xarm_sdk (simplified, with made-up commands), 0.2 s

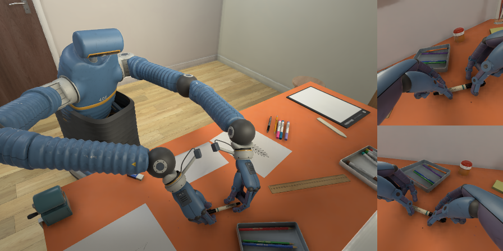R 1024 -296 19, 30 50 -82, 77 -63 -10, 12, tips 16 22 144, 15 63 142, 6 34 81, -9 31 70. L 1069 -238 20, -15 -40 -90, -92 40 -3, 9, tips 17 -25 144, 15 -63 142, 6 -35 81, -9 -31 70. Camera 1174 -668 662, -43 66 -61, 83 55 2
right.set_servo_cartesian([1023.6, -296.1, 18.7, -172.8, -34.7, 46.6])
right.set_gripper_position(85)
right.move_thumb(16.0, 22.1, 144.4)
right.move_index(15.2, 63.1, 142.0)
right.move_middle(5.8, 34.4, 80.9)
right.move_ring(-8.7, 31.4, 70.3)
left.set_servo_cartesian([1068.7, -237.9, 20.3, -178.2, -25.1, -114.2])
left.set_gripper_position(66)
left.move_thumb(17.1, -24.6, 144.4)
left.move_index(15.5, -62.5, 142.2)
left.move_middle(6.1, -34.8, 81.5)
left.move_ring(-8.7, -31.0, 70.1)

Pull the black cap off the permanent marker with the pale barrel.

right.set_servo_cartesian([1022.8, -296.1, 10.9, -172.8, -34.7, 46.6])
right.set_gripper_position(59)
right.move_thumb(16.0, 19.1, 142.5)
right.move_index(14.5, 63.0, 142.3)
right.move_middle(6.0, 34.0, 81.2)
left.set_servo_cartesian([1068.0, -237.2, 11.6, -178.2, -25.1, -114.2])
left.set_gripper_position(69)
left.move_thumb(16.0, -19.8, 143.2)
left.move_index(15.4, -62.6, 142.2)
left.move_middle(6.1, -35.1, 82.1)
left.move_ring(-8.8, -31.8, 69.5)
